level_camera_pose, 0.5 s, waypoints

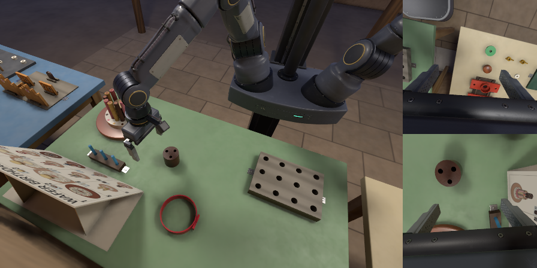R -159 530 378, -1 100 0, -49 0 -87, 110. L 719 394 290, 0 100 0, 96 0 -28, 110. Base. Camera 659, 2 78 62, 100 -3 0
R460632345499600500451500413110 L680599322500600500596500472110 B500500500

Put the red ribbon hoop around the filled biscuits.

R474641316500600500467500406110
